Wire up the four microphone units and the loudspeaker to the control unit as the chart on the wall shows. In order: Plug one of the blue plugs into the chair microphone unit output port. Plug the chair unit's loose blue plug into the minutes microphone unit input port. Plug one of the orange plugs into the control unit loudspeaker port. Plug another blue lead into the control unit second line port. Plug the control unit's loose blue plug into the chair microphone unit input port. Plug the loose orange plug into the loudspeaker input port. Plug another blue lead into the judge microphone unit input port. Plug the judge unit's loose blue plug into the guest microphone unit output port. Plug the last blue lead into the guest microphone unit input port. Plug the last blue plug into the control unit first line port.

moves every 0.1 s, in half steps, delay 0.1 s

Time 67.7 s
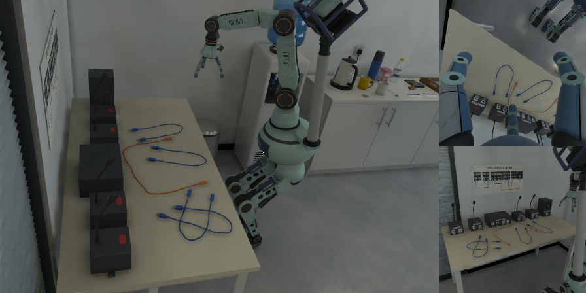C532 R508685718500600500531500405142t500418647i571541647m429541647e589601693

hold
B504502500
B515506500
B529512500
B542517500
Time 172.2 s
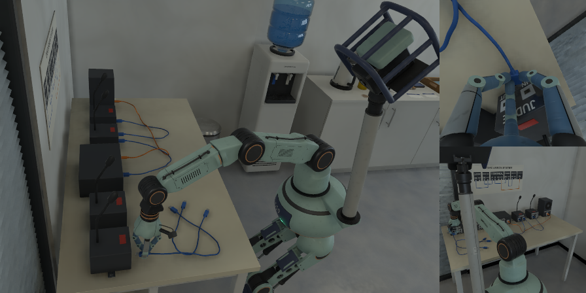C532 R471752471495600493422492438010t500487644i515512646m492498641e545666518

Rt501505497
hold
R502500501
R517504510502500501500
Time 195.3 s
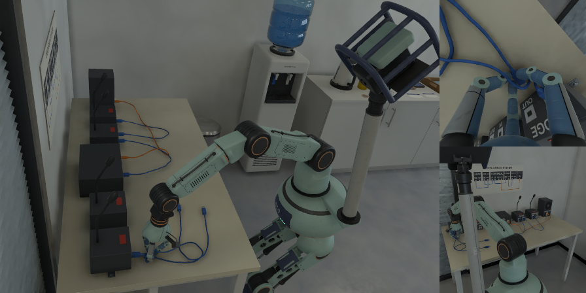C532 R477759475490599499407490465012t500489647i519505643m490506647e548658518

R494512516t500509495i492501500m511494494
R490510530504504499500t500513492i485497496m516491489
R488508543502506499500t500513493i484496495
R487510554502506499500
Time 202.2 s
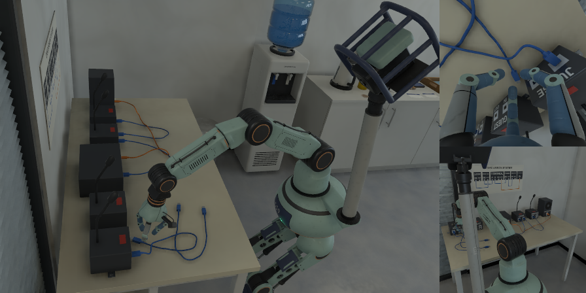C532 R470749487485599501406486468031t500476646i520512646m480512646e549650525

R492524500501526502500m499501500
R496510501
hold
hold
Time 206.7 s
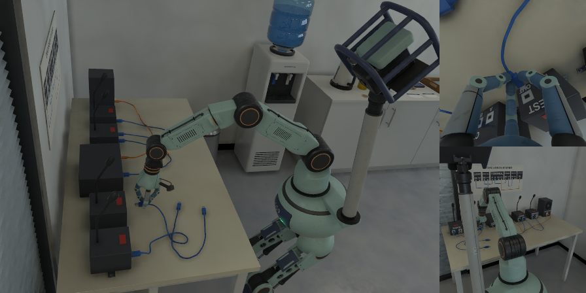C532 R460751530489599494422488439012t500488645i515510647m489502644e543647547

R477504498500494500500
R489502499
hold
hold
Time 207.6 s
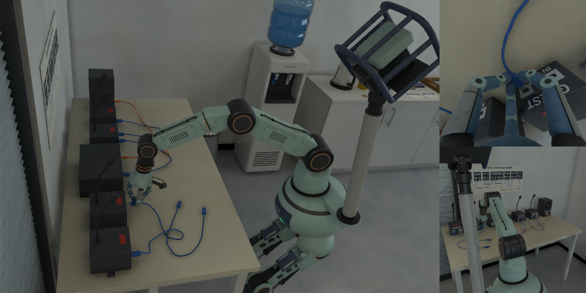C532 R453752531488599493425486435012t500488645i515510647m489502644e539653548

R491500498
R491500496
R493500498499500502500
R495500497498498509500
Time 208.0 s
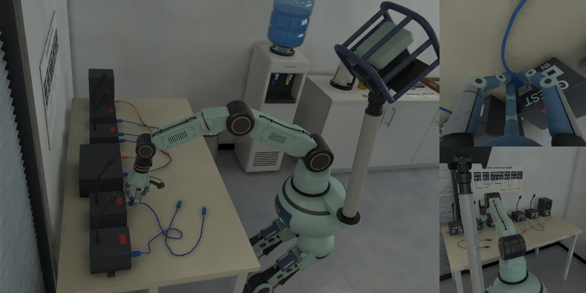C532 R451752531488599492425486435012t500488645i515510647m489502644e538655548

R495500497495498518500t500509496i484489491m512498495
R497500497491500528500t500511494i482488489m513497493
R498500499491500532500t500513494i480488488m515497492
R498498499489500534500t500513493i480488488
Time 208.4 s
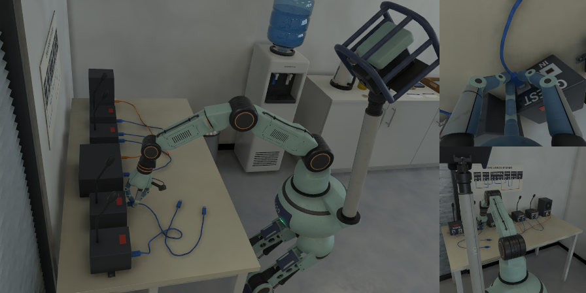C532 R451752530479597490428477435011t500487645i515509647m489501644e541649548

R499498496489500534500
R497496497491500532500
R494498500495500520500
R494498500498500509500
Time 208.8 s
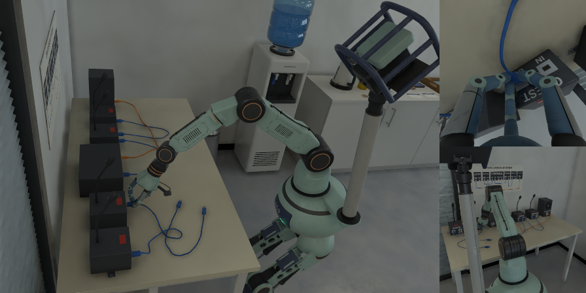C532 R451752530454587482437454438010t500488645i514509647m490499643e546641549

R493498498
hold
Rt500515492i476485484m517497490
R491496496t500523486i467480474m526492481
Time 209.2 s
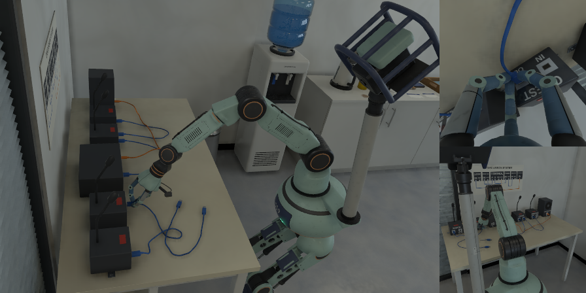C532 R451752530451585482438452438010t500488645i515509647m491499643e546640550

R489496497t500524485i466480472m527491479
R486496496
R482496495i466479472
R479496494
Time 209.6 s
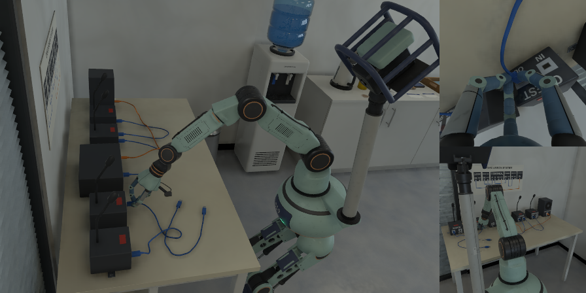C532 R450752530451586482438452438009t500489644i514509647m493495641e546640550

R475496493
R472496491
R474498491
R475496493
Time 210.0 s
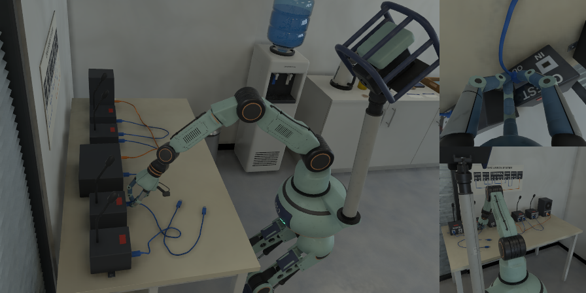C532 R449752530452586482438452438010t500487645i514508647m493494640e545642550

hold
hold
R486498496499500502500t500523486i469483476m520495485
R496500499501500502500t500510494i483491488m507502495
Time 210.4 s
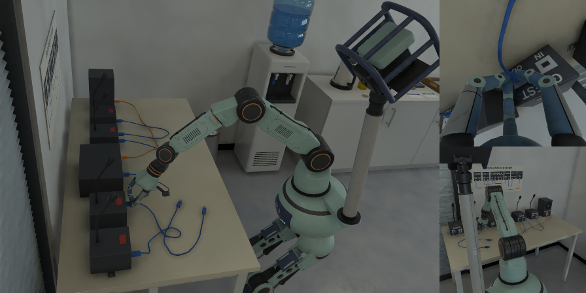C532 R449752530452586482438453438010t500487645i514507646m493493640e545642549

R500500500501500502500t500493500i501501498m490511504
R500500500t500487502i509505500m483514506
Rt500485503i509505501m482514507
R504500501t500490502i508505501m491512504
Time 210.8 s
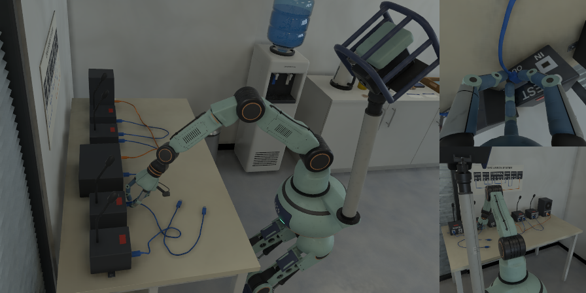C532 R449752530452586482438453438024t500478646i518511646m483503644e545641549

R504496501t500498500i503502500m494508502
R504494501t500501500m495508502
R509486502i499499500m496508502
R514476504m497509501
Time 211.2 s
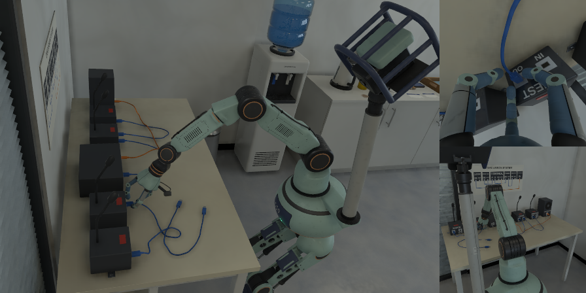C532 R450751530452586482438452438036t500473646i523514646m478509646e546640550

R519466507
R525464507499504498500m501500500
R531476508501518496500m502497500
R537490506502532493500m502496500
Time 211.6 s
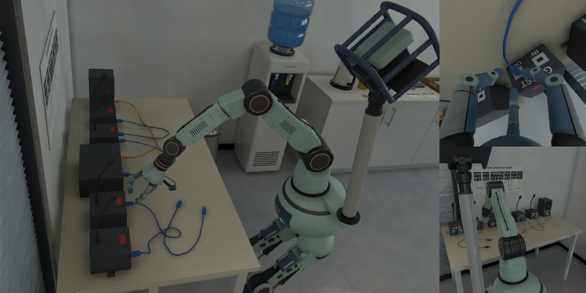C532 R455744532452586484436452440038t500474647i523513647m476516647e551634550

R535496504502542491500
R529496506502546491500
R527496507502546491500
R529494506501552489500
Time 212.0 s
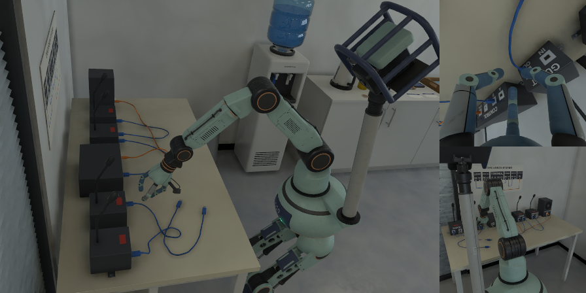C532 R463743533454589499418457462036t500474647i522513647m477513647e555629547

R531496506499558488500
R532496503497560490500
R533496505497560490500
R533498505495558489500
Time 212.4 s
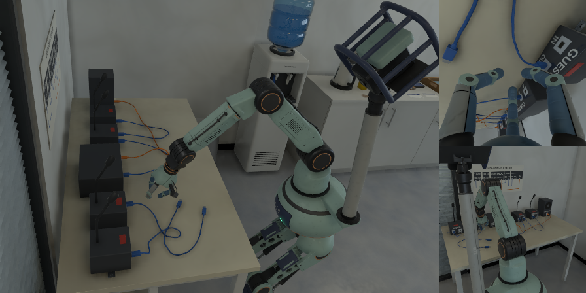C532 R470742534465592515407464502036t500474647i522513647m477513647e557628544

R534500503493556490500
R536500502493558490500
R534502503493558492500
R534506503491558492500
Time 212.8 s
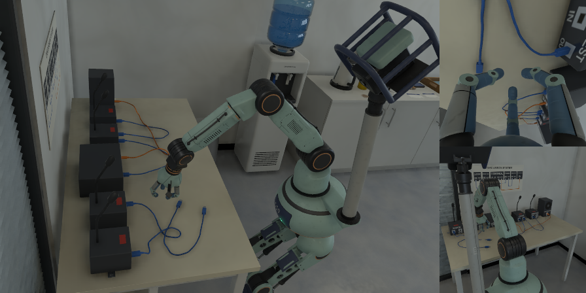C532 R477742535478595522413471539036t500474647i522513647m477513647e557629542

R535510504490558493500
R533516505490558495500
R531522506490556495500
R528526504489556497500
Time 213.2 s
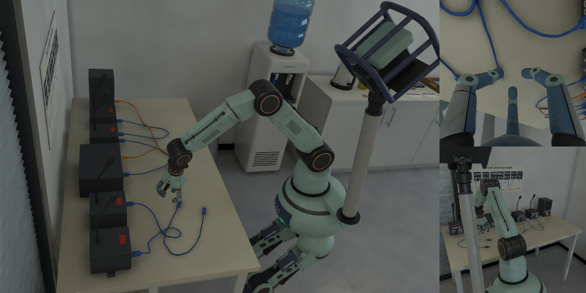C532 R486745536494598521441479578036t500474647i522513647m477513647e556630542

R524530505489556499500
R522534504489550499500
R520534503492538500500
R511522503496520501500
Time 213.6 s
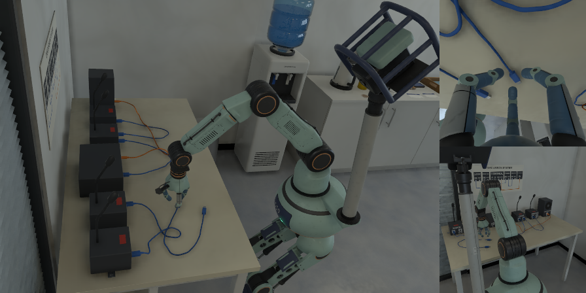C532 R491751537501599515473486595036t500474647i522513647m477513647e554631544

R504508501
hold
hold
hold
R509510516496502499500t500501500i499500500m502499500
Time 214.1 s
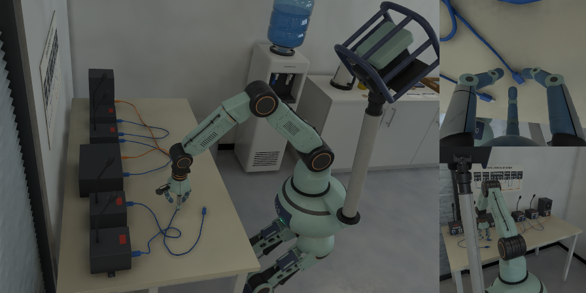C532 R493754537502599513482488598036t500474647i522513647m477513647e554632544

R517522528494504500500t500505499i494497498m507496498
R514526525494504502500t500503500i498499500m503499500
R506526515t500505498i494496498m506496497
R504520505t500503501i498499501m503498501
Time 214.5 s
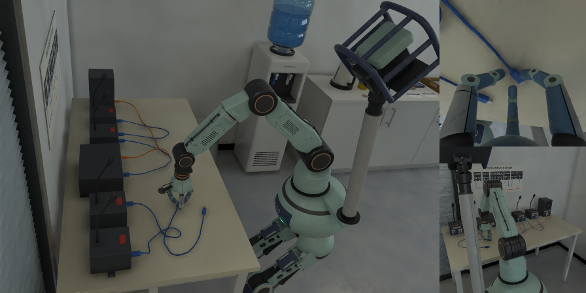C532 R495757541502600509484491598029t500477646i519511646m481511646e553632547

R500512500t500504501i497498501
R500506500t500503501i498499501m502499501
Rt500504500i496498500m505498500
R501508502t500505500i499500500m505497500
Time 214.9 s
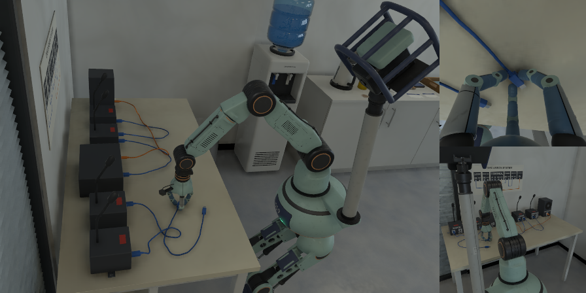C532 R496760542502600509484491598022t500481647i517510647m484509647e552633547

Rm501500500
Rt500501499i496497498m504498498
Rt500506497i487492494m511494494
Rt500511494i481488489m518491489
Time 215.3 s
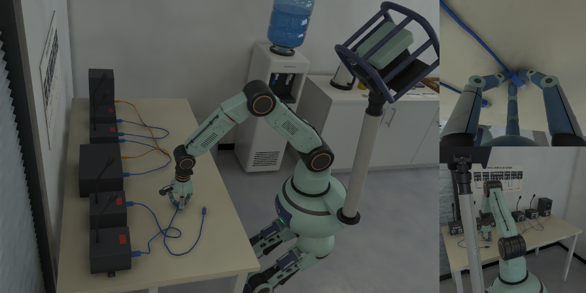C532 R496760542502600509484492598018t500485646i517510647m486508647e552633547

Rt500513494i479488488m519491489
Ri480488488m518492489
R500502500m516495491
R500500500
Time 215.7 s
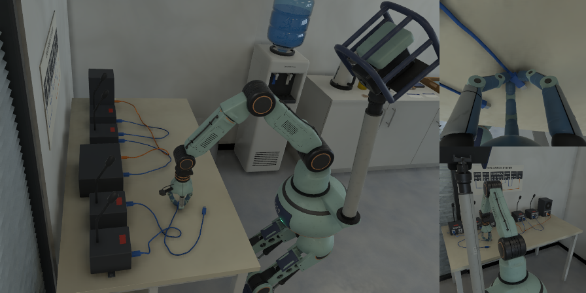C532 R496760542502600509484491598011t500487645i515510646m490501644e552633547

R500496500
R500488500
R500482500t500507497i486490493m510500496
R500478500
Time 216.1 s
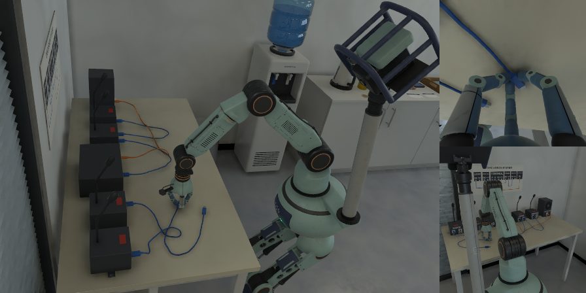C532 R496760542502600509484491598011t500487645i515510646m490500643e553632547

R500476500
R500478500
R500486500
R500492500
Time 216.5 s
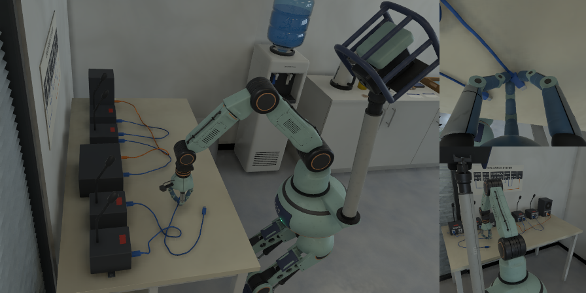C532 R496755542502600509484491598011t500487645i515510647m490500644e555630548

hold
hold
hold
R487492512500486500500
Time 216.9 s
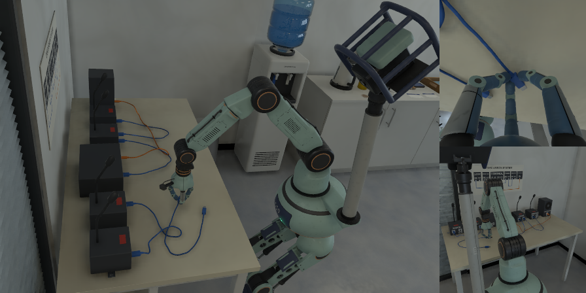C532 R496753542502600509484491598011t500487645i515510647m490500644e555629548

R475484522500472500500
R470482517498460501500
R464484506499450502500
R464490492501448502500t500509496i484489491m512499495
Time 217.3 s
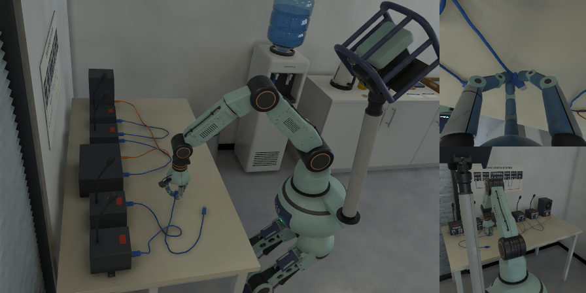C532 R490750545499600509461492592011t500487645i515510647m490500644e555629549

R465492481501448502500t500510495i482488490m514498493
R467496474499446502500t500511494i482487489m515497492
R470500469497446503500t500512494i480486488m516496491
R473502464496446501500
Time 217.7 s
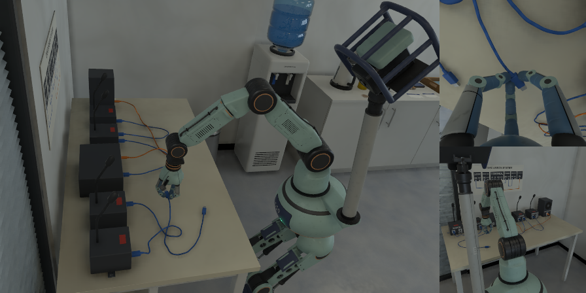C532 R482749541495600507427491568011t500488645i515511647m490500644e553631548

R475502464498446501500t500510495i483488490m514498493
R477502463499446502500t500508496i485488491m512499494
R477502465499446502500t500507497i485489492m511499495
R475502466496446501500
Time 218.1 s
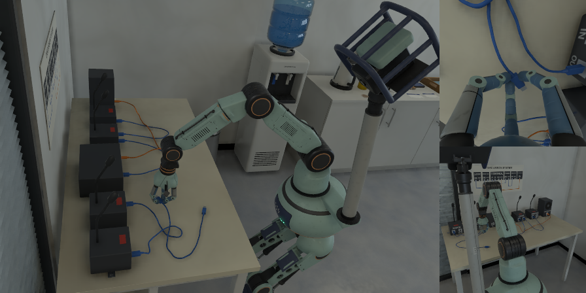C532 R477749534492600503408492538011t500488645i514511647m490500644e551635546

R476506467496448501500
R474506468498448501500t500508496
R472504469498446501500
R471504471498446501500
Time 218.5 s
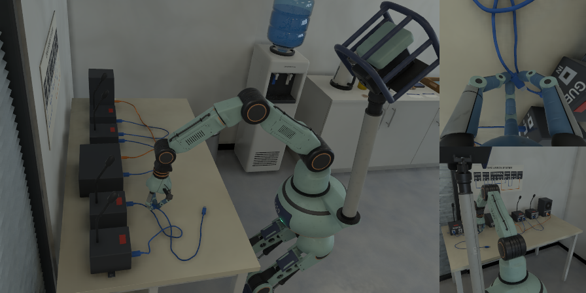C532 R471750525492600498401492493011t500487645i514511647m490500644e548639544

R471506473498446499500
R470506477496446499500
R467506478496448501500
R465506481498458501500
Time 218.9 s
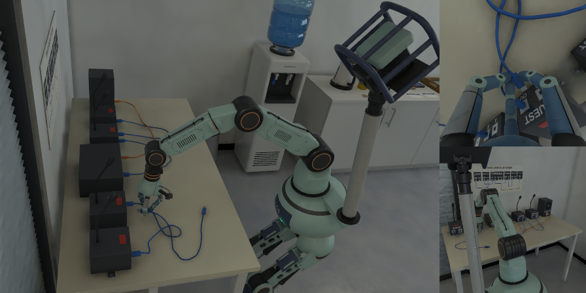C532 R464752520494600493412492453011t500488645i514511647m490500644e543647542

R466506485500470500500
R477504492500482500500
R491502496
R498500499
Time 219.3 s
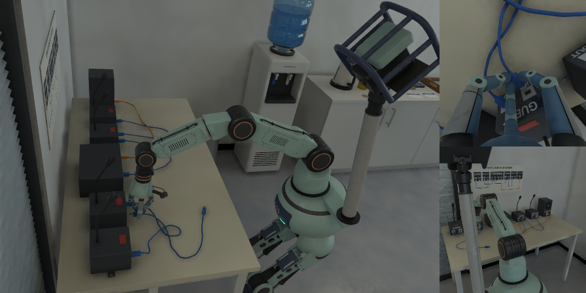C532 R458753517496600491423492437011t500488645i514511647m490500644e539657541

hold
hold
R498498501499498498500
R496496499499496496500
R491496498
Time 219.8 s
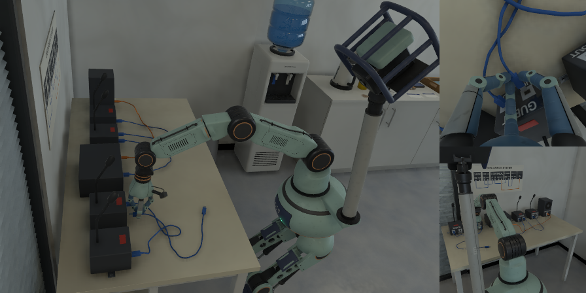C532 R458753517496600491423492437011t500488645i514511647m490500644e539658541

R491498496499498498500
R491502496
R491502498
R491500498499500504500t500509496i484488491m512500495
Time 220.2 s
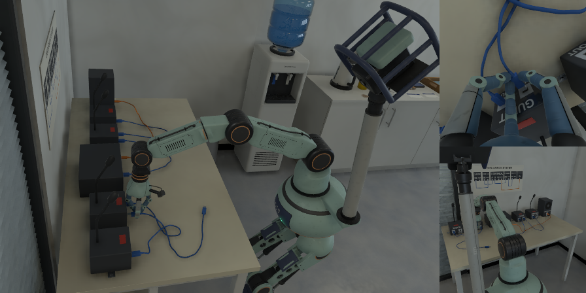C532 R456752516499600491424493436011t500487645i514511647m491499644e537661541

R491500498498500509500t500510494i483487489m514500493
R491500498495498518500t500512494i481486488m515499492
R493500498491498528500t500513493i480485487m516499491
R495498497491500532500i480487488m515500492
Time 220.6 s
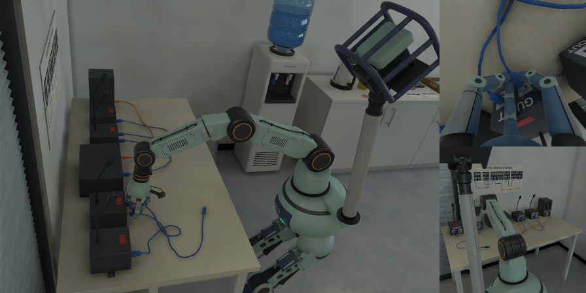C532 R455752516491599489425486436011t500486646i514510647m492496643e539656542

R495496497491500534500
R493496498489500534500
R491496498491500532500
R491494498494500521500
